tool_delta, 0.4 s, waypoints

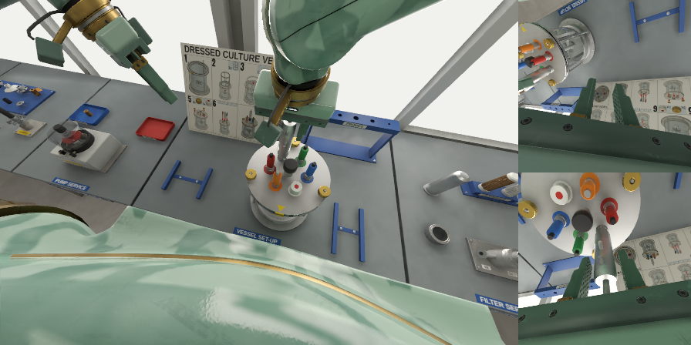R 57 267 238, 6 97 22, -97 0 26, 40. L -191 240 313, 40 91 -11, -63 36 68, 26. Base. Head 15 62. Camera 1384, 0 88 48, 100 0 0

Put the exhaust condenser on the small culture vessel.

R483495423500500500500 L500500500 B500500500 E500500
